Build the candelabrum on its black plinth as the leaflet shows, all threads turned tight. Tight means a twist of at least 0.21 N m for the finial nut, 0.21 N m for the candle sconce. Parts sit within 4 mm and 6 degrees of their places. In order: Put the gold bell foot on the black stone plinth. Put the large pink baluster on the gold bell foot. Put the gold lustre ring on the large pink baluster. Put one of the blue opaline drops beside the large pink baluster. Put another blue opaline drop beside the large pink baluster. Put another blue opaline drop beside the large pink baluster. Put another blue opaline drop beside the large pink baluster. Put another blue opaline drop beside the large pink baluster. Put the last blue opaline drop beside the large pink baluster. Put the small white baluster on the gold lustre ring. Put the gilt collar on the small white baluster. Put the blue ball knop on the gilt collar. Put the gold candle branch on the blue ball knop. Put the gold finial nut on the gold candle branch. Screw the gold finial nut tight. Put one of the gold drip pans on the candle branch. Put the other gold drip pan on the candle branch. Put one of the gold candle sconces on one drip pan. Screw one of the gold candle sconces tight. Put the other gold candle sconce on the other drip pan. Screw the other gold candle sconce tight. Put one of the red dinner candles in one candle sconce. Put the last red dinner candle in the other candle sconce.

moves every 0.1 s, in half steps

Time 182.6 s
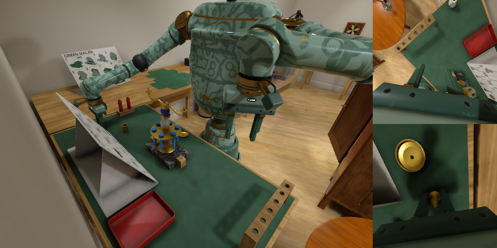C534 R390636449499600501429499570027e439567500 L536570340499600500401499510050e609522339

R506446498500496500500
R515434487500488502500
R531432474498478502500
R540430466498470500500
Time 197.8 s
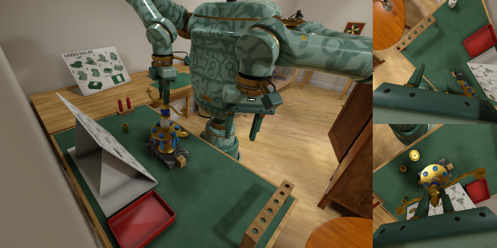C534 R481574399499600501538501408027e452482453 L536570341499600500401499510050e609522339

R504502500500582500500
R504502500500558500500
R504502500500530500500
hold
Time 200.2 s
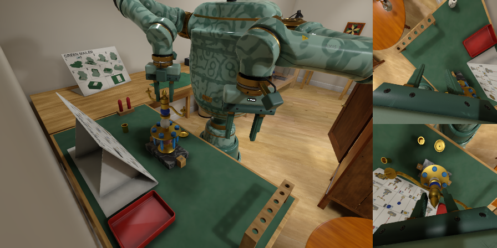C534 R481574399499600501600501503037e443496455 L536570340499600500401499510050e609522339

R500500500500394500500
R500498502500392500500
R500498502500394500500
R500500500500394500500
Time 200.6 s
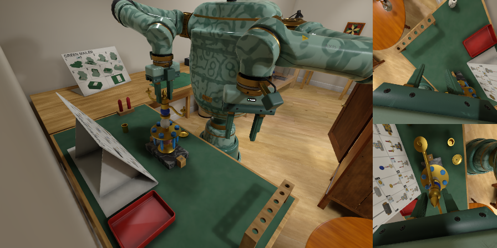C534 R481574399499600501565500576037e439505455 L536570340499600500401499510050e609522339

R500500500500394500500
R500500500500394500500
R500500502498394500500
R500498502498394500500
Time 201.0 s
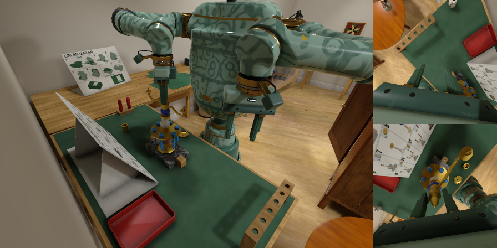C534 R481574399499600501488499599037e438514456 L536570340499600500401499510050e609522339

R500498502500394500500
R502500500500394500500
R502500500500394500500
R500500502500394500500
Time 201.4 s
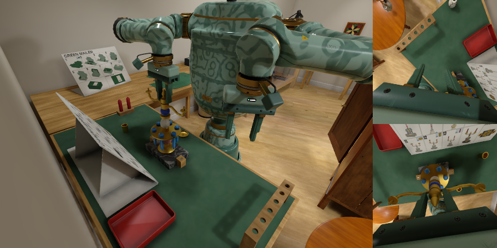C534 R481574399499600501419499559037e438522455 L536570340499600500401499510050e609522339

R500500502498394500500
R500498500498394500500
R500498500500396500500e508542498
R500500502500398500500
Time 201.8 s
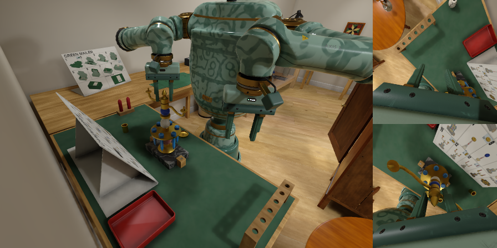C534 R481574399499600501402499481037e439531455 L536570340499600500401499510050e609522339

R500500502500408500500
R500500500500422500500
R500500500500436500500
R500500502500452500463
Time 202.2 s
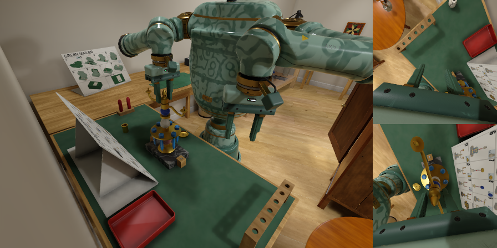C534 R481574399499600501427500431037e440537455 L536570340499600500401499510050e609522339

R500500502498486500500
R500500500498524500500
R500500500500564500500e494480500
R500500500502594502500
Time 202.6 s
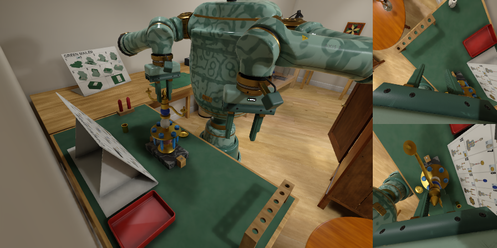C534 R481574399499600500411499455027e440536455 L536570341499600500401499510050e609522339

R500500500502606502500
R500500500500606500500e492464502
R500500500500606500500
R500500500500606500500
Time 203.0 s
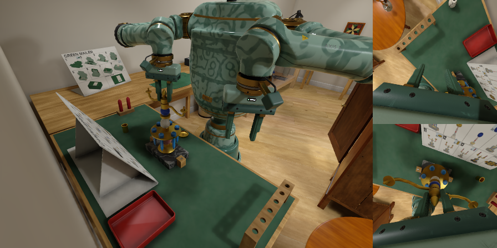C534 R481574399499600501406499535027e438527455 L536570341499600500401499510050e609522339

R498498500500608500500
R498498500500608502500
R498500500500606502500e500464500
R498500500500606500500
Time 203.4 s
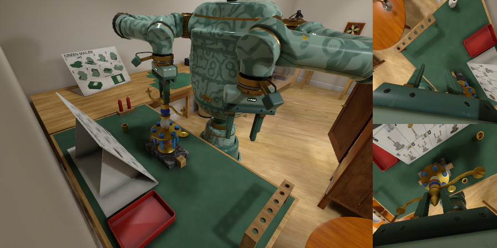C534 R481574399499600500463499593027e437518456 L536570340499600500401499510050e609522339

R498500500502606500500
R498500500502606500500
R498500502500608502500
R498500502502606502500
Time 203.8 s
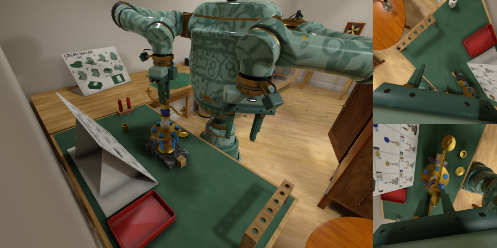C534 R481574399499600500533500594027e438509456 L536570340499600500401499510050e609522339

R498500502502606500500
R498500502500606500500
R498500502500606500500
R500500504502606500500
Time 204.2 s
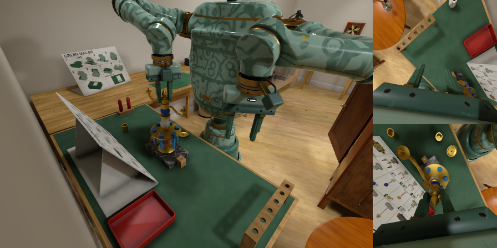C534 R481574399499600500595501530027e441500455 L536570340499600500401499510050e609522339

R500500504502606500500
R500500504502606500500
R500500504502606500500
R502500504502606500500
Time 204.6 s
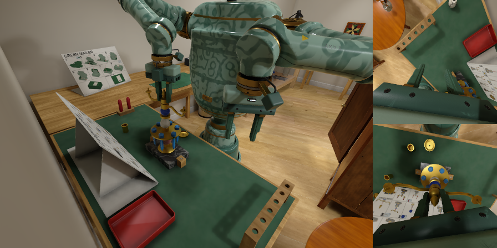C534 R481574399499600500592501460027e445491454 L536570340499600500401499510050e609522339

R502500504502606502500
R502502504502606502500
R502502504500608500500
R504502502500602500500
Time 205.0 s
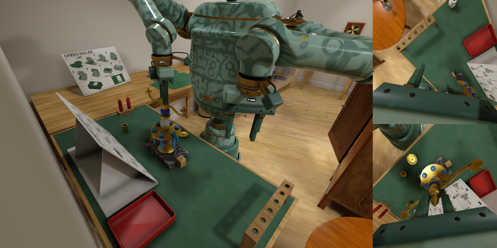C534 R481574399499600500523501403027e452482453 L536570340499600500401499510050e609522339

R504502502500582500500
R504502502500558500500
R504502502500532500500
hold
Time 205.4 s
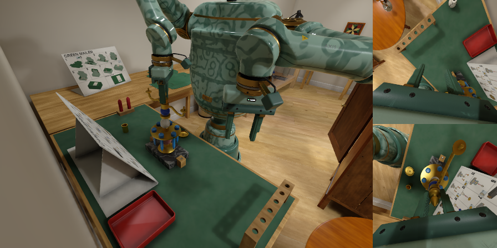C534 R481574399499600500485500401027e457477452 L536570340499600500401499510050e609522339

hold
R500500500500500500500
hold
hold
hold
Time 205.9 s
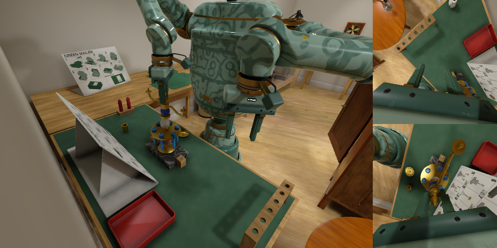C534 R481574399499600500485500401027e457477452 L536570340499600500401499510050e609522340

R502500500500474500510
R504500500500448500500
R502500502502424500500
R500500502502404500500
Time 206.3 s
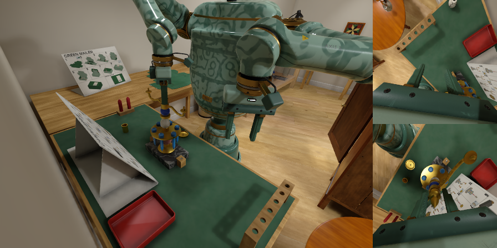C534 R481574399499600501521501402037e453481453 L536570340499600500401499510050e609522340

R500500502500396500500
R500498502500394500500
R500498500500394500500
R500500500500394500500
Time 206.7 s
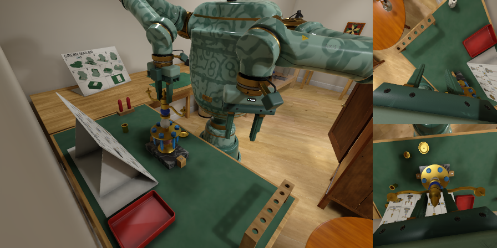C534 R481574399499600501586501448037e446490454 L536570340499600500401499510050e609522340

R500500500500394500500
R502500502500394500500
R500500502500394500500
R500500500500394500500
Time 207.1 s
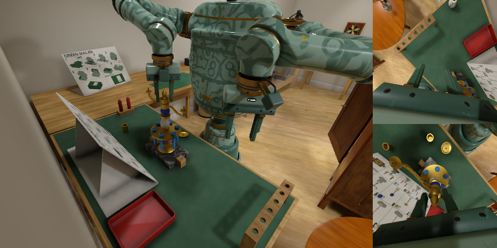C534 R481574399499600500596501528037e441500455 L536570340499600500401499510050e609522340

R500498500500394500500
R500498502500394500500
R500500502500394500500
R500500500500394500500
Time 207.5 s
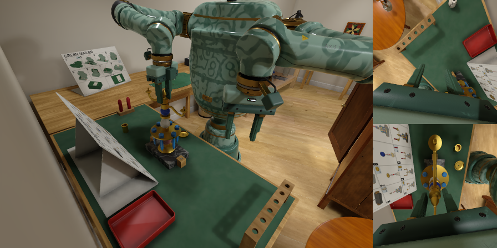C534 R481574399499600501545500589037e438509456 L536570340499600500401499510050e609522340

R500500500500394500500
R500500502500394502500
R500498502498394500500
R500498500500394500500
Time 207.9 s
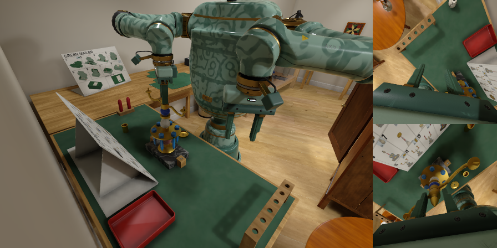C534 R481574399499600501465499594037e437517456 L536570340499600500401499510050e609522339

R500500500500394500500
R502500500500394500500
R500500502498394500500
R500500502500394500500
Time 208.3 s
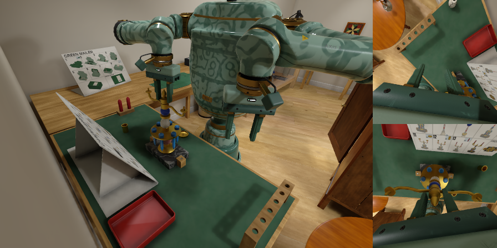C534 R481574399499600501412499547037e438525456 L536570340499600500401499510050e609522339

R500500502500394500500
R500500500500396500500e508546500
R500500500500402500500
R500500502500412500500
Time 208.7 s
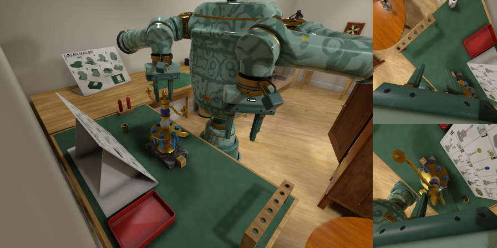C534 R481574399499600501408499460037e440534455 L536570340499600500401499510050e609522339

R500498502500428500500
R502498502500448500463
R502500500500486500500
R500500500500526500500
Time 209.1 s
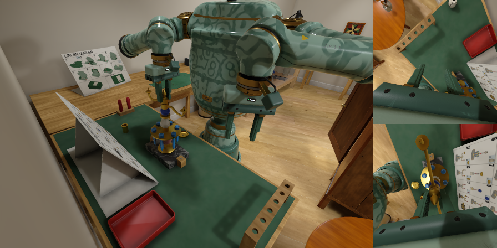C534 R481574399499600501429500429027e441537455 L536570340499600500401499510050e609522339

R500500500500566500500
R500500500500594500500e490470502
R500500500500606500500
R498500498500608502500
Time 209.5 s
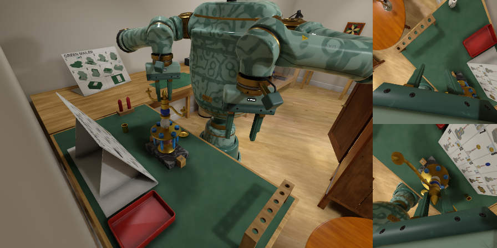C534 R481574400499600501401499485027e439531455 L536570341499600500401499510050e609522339

R498500498500608502500
R498500498500608502500e496464500
R498500498500610502500
R496500498500610502500
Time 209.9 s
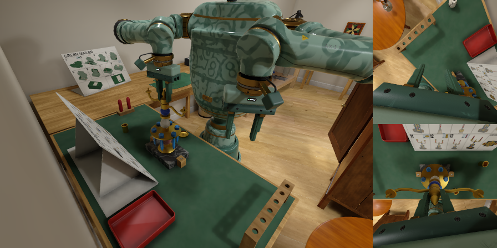C534 R481574400499600501422499562027e437523456 L536570341499600500401499510050e609522339

R496500498500608502500
R496500500500608502500
R496500500500608502500
R496500500502608500500
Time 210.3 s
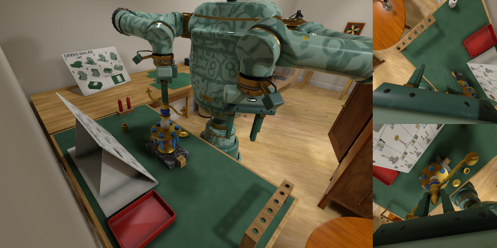C534 R481574399499600500493500600027e438513456 L536570340499600500401499510050e609522339

R496500500502608500500
R496500502500608502500e508466498
R496500502502608502500
R496500502502608502500
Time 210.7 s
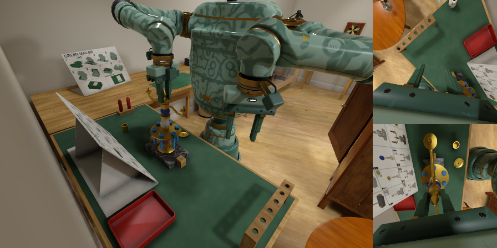C534 R481574399499600500568500573027e439505455 L536570340499600500401499510050e609522339

R496500502500608502500
R498502504500608502500
R498502504500608500500
R498502504502608500500
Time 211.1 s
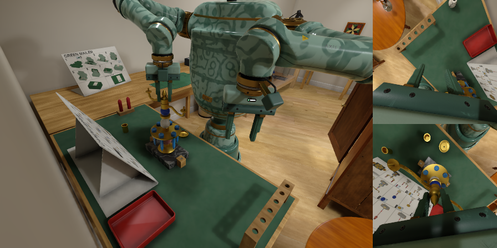C534 R481574399499600500600501499027e442496455 L536570340499600500401499510050e609522339

R500502504502608500500
R500502504500606500500
R500502504500608500500
R502502504502608500500
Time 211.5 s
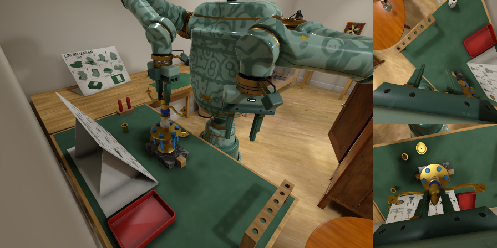C534 R481574399499600500575501434027e448487454 L536570340499600500401499510050e609522339

R502502504502608500500
R502502502502604500500
R502502502500584502500
R502502502500560502500
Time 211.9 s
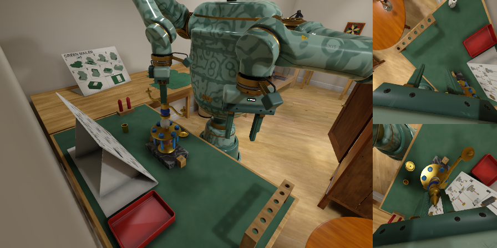C534 R481574399499600500499500400027e455479453 L536570341499600500401499510050e609522339

R502502502500532500500
hold
hold
R500500500
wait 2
